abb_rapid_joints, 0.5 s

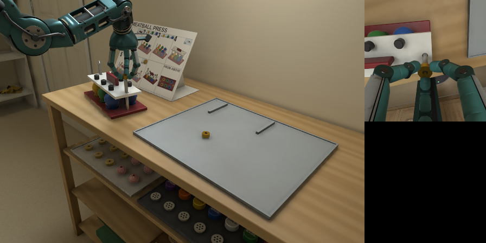R joints -54 33 76 29 -82 135, 344 452 154, -1 -1 -100, 21 -98 1, 19, tips 0 -18 152, 15 8 152, -16 9 152. Torso joints 822. Base. Camera 688 -437 468, -13 87 -47, 99 17 3
MoveAbsJ [-53.9,33.3,76.5,28.9,-82.2,135.3], vmax, fine, tool0;
g_MoveTo 19.1;
Set_thumb [0.0,-18.0,151.8];
Set_index [14.7,8.5,151.6];
Set_middle [-16.1,9.3,151.7];
Set_torso [821.8];
Set_base [0.0,0.0,0.0];

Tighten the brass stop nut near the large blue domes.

MoveAbsJ [-55.0,31.8,79.3,23.9,-79.2,143.7], vmax, fine, tool0;
g_MoveTo 22.6;
Set_thumb [0.0,-18.9,151.8];
Set_index [16.4,9.9,152.0];
Set_middle [-17.9,10.7,152.2];
Set_base [-0.1,0.0,0.0];
